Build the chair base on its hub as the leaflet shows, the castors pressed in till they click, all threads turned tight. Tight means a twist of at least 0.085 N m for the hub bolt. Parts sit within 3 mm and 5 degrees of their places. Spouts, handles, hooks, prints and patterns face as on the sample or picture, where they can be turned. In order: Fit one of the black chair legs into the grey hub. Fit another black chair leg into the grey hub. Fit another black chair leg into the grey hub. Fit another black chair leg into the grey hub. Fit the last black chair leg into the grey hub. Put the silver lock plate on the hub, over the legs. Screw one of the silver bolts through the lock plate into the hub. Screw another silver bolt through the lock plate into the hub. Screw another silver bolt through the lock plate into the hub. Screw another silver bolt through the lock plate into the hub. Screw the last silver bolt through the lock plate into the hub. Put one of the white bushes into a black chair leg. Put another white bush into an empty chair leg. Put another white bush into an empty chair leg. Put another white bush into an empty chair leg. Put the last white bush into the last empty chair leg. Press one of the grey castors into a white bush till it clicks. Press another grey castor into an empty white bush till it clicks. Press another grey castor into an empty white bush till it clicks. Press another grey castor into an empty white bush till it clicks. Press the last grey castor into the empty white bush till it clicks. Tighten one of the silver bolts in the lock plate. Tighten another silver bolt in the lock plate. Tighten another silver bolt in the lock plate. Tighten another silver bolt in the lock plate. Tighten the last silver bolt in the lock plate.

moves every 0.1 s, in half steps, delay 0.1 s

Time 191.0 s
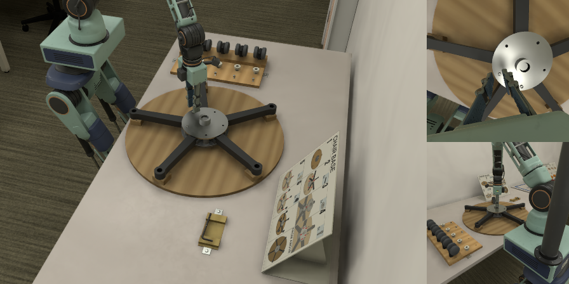C544 R487756561501600501554500416026e448627613

R520488569500438500500
R521492572502436501500
R521496572502436501500
R520498574500436500500
R519498571500434500500
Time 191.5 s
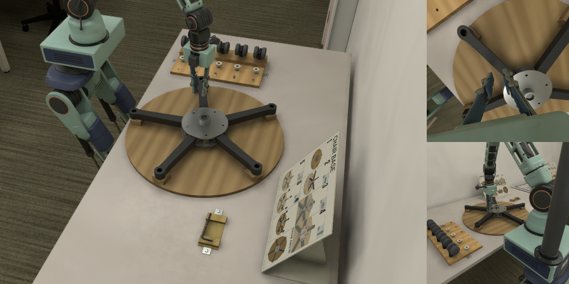C544 R492753580500600500591500458026e444622619

R521500572500434500500
R521502572500436500500
R520500574502436501500
R519498571502436501500
R521500572501434498500
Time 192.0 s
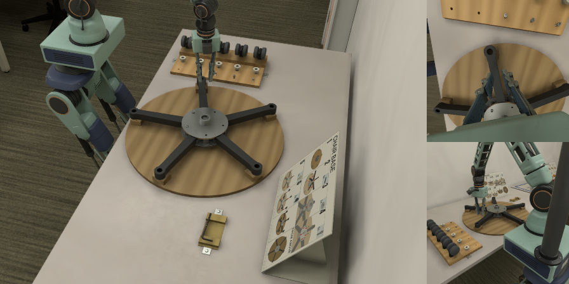C544 R498753600500600500598500519026e442620625

R521502572501434498500
R521504572500436500500
R521508572500436500500
R520516574500436500500
R520524569501438498500
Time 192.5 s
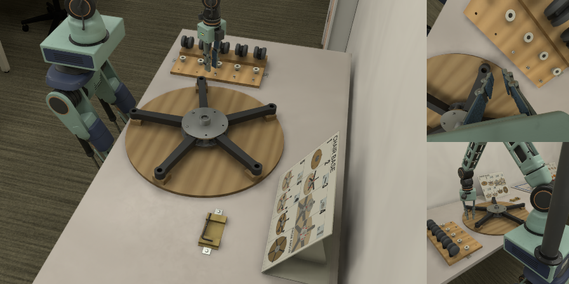C544 R503754620500600499568500573026e443621629

R519542564503442499500
R517554553502452501500
R510550532500472500500
R503538514501488498500
R501520503
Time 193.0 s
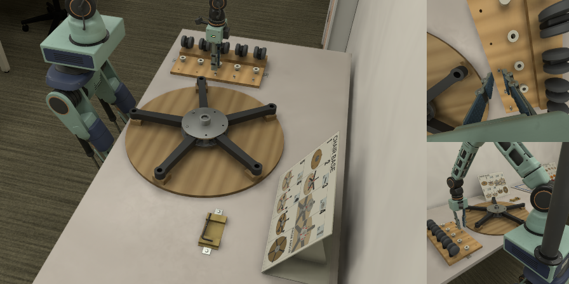C544 R508765635500600500528500596026e451628632

hold
R500502500500500500500
hold
hold
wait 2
R500510500500500500492
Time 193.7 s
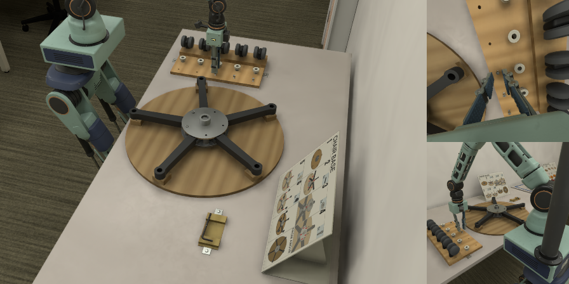C544 R508768635500600500526500597026e452630632

R500522500
R500522500
R500516500
R500508500
R500504500
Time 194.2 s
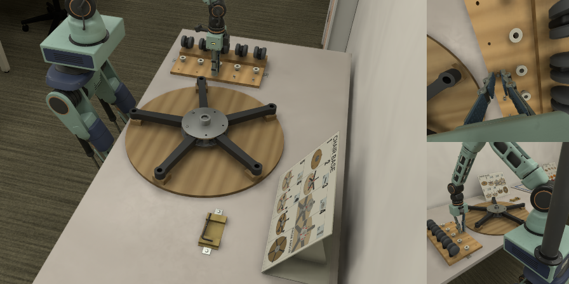C544 R508772635500600500526500597018e455632632

hold
R500500500500500500482
hold
hold
hold
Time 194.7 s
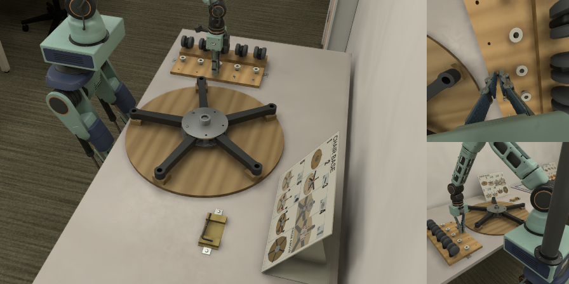C544 R508772635500600500526500597009e455632632

hold
hold
hold
hold
R500486500
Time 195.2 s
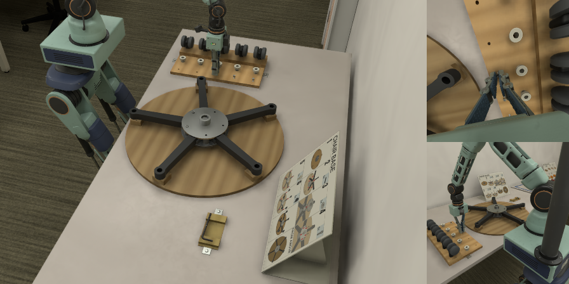C544 R508772635500600500526500597008e455632632

R498470499
R498450496500498500500
R500434488500494500500
R498420468500482500500
R493416446502468501500
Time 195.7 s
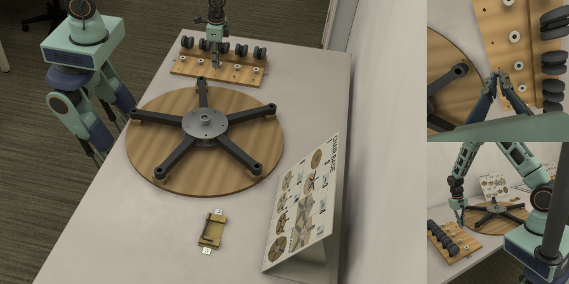C544 R508760633501600500522500598008e449626631

R490428418501454503500
R489452401499444502500
R490476392500438500500
R488490387500436500500
R489498385499434502500
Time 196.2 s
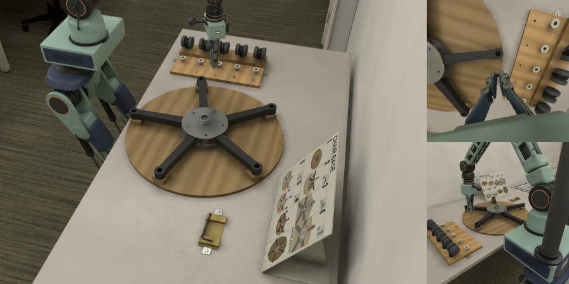C544 R505746609501600501474500597008e439618616

R488500387499434502500
R490500388500434500500
R490500388500434500500
R488502387498432499500
R487502388498434499500
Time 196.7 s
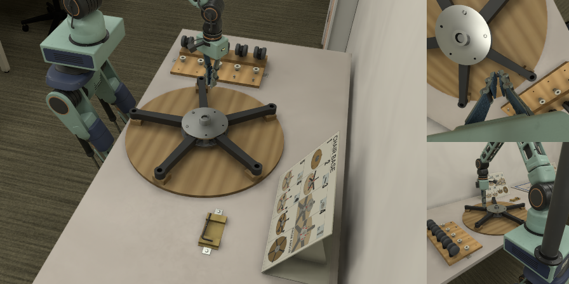C544 R502745577500600501422499563008e436621598

R488500387498434499500
R488502387500434500500
R490506388500434500500
R490510388498434499500
R489522397498440499500
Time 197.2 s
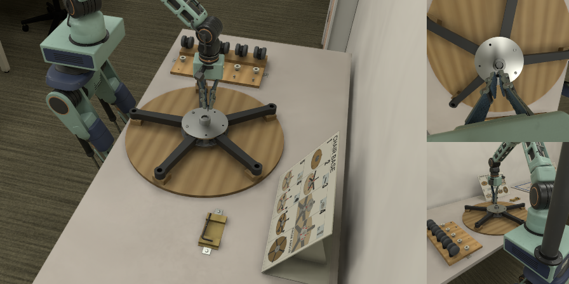C544 R499746546500600500400500505008e432629580

R491532412498448499500
R494536445498466499500
R497532475498484499500
R500520493498494499500
hold
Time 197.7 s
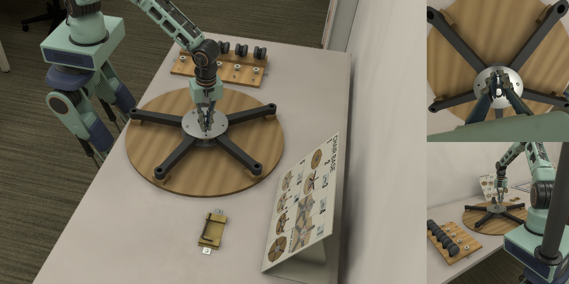C544 R497754530500600500404500472008e431640567

hold
hold
R500500500
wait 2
R502502501
R502508501502498501500
R502510501
R500512500
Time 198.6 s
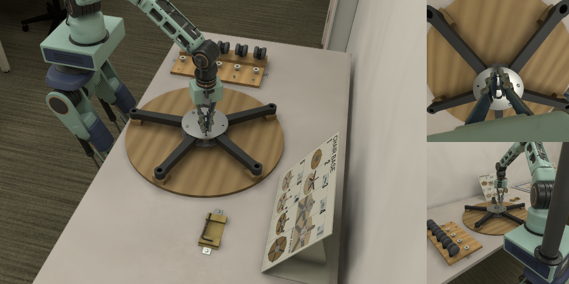C544 R498756530500600500404500471008e431641567

R500512500
R500512500
R500512500
R499510502
R499510502
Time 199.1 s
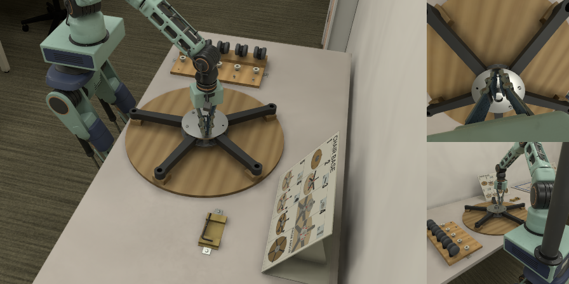C544 R498759530500600500404500471008e432643566

R500510500
R500508500
R500500500
hold
hold
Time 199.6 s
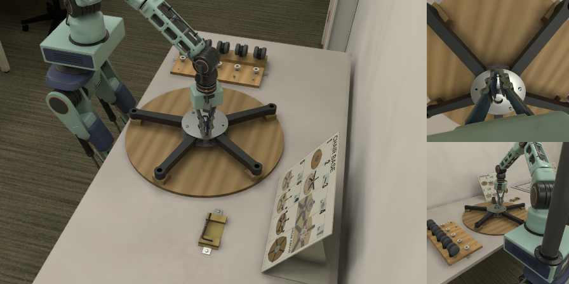C544 R498760530500600500404500471008e432643566

hold
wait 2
R500500500500536500500
R500500500500572500500
R500500500500592500500
R500500500500604500500
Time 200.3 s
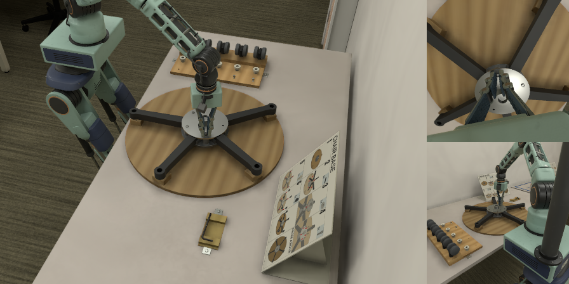C544 R498760530500600500400500497008e434643567

R500500500499608502500
R500500500499610502500
R500500500499610502500
R500500500499610502500
R500500500499612502500
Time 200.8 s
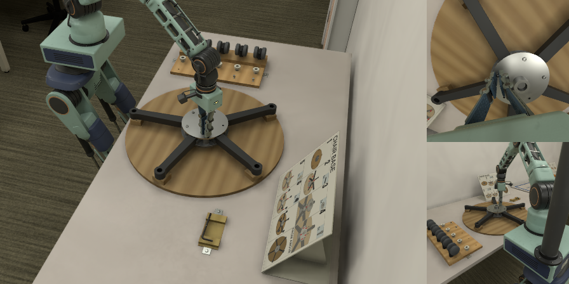C544 R498760530501600500445500583008e439641574

R500500500499612502500
R500500500499610502500
R499500502499610502500
R499500502499610502500
R501500503499610502500
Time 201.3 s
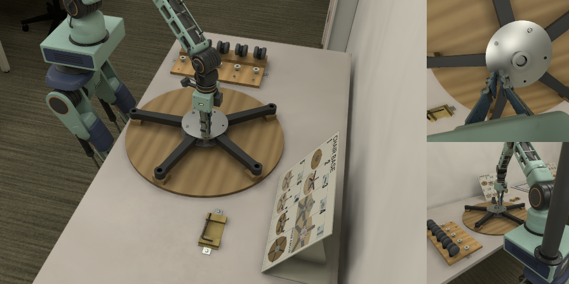C544 R498760530500600500545500589008e446641581

R501500503499610502500
R501500503500610500500
R501500503500610500500
R501500503499610502500
R501500503499610502500
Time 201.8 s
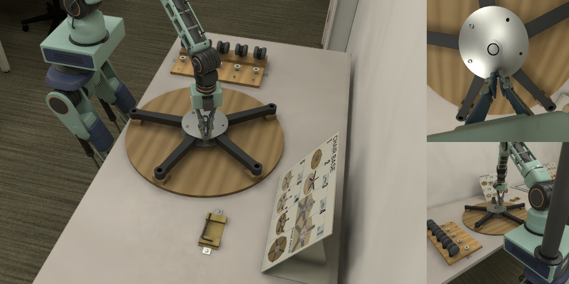C544 R498760530500600500600500506008e452642587

R501500503500610500500
R501500503500610500500
R501500503500612500500
R503500502500610500500
R503500502500608500500
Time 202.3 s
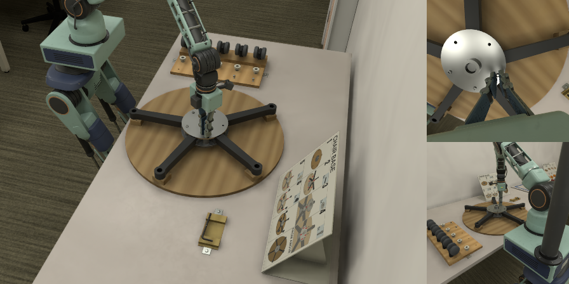C544 R497760530500600500555500416008e457646594

R503500502500598500500
R503500502500582500510
R503500502500550500507
hold
R498500499500502500500
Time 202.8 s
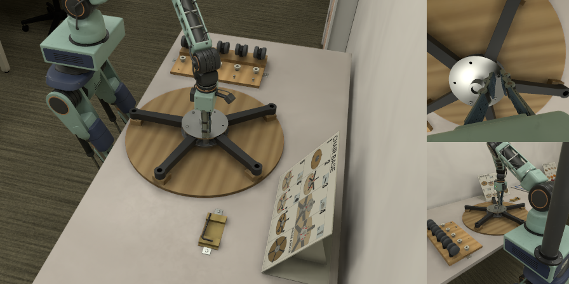C544 R498760530500600500478500402015e462649599

R498500499500494500500
R498500499500464500500
R498498499500430500500e491492487
R498498499500406500500
R500500500500394500500
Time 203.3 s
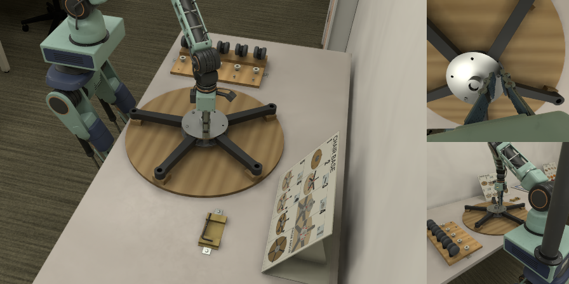C544 R498760530500600500504500400015e460648597

R500498500500390500500
R500498500501390498500
R500498500501388498500
R500498500500388500500
R500500500500390500500
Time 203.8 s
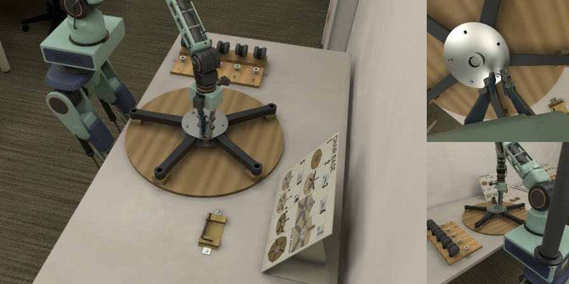C544 R498760530501600500587500451015e455644591

R500500500500390500500
R498500499500390500500
R500500500500390500500
R500500500501390498500
R500498500501390498500
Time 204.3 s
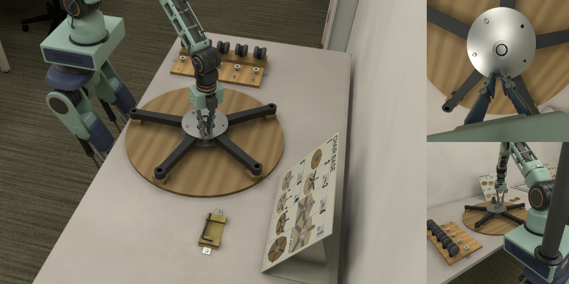C544 R498760530500600500586500552015e449641585

R500500500500390500500
R500500500500390500500
R500500500500392500500
R500500500500390500500
R500502500500390500500
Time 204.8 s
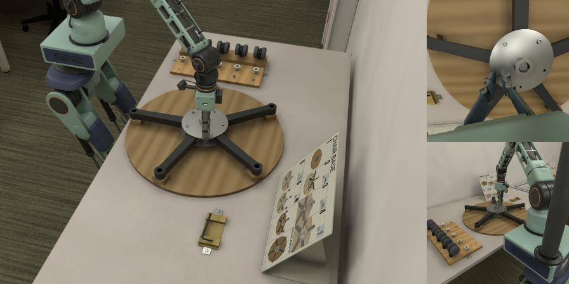C544 R498759530500600500498500600015e442640577

R500502500500390500500
R500500500500390500500
R500500500500390500500
R500500500501390498500
R500500500501390498500
